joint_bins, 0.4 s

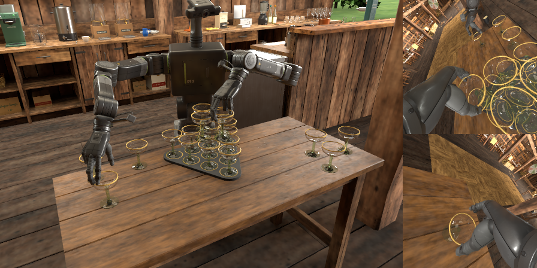R joints 103 39 -109 54 -101 50 -139, 712 -383 874, 0 0 -100, 96 -30 0, 96, tips 15 -12 123, 24 105 125, 7 106 126, -10 40 66, -22 39 59. L joints 93 34 -68 97 82 -73 11, 534 58 990, 0 0 -100, -63 77 0, 78, tips 15 -2 125, 24 -96 126, 6 -95 125, -10 -42 56, -22 -42 51. Torso joints 218. Base. Camera 1598 -119 1423, -90 8 -43, 9 100 -2

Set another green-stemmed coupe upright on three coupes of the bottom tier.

123 128 127 129 125 123 132 255 128 128 128 128 128 128 128 128 128 128 128 128 128 128 128 125 131 123 130 126 135 128 168 128 128 128 128 128 128 128 128 128 128 128 128 128 128 128 129 128 128 128
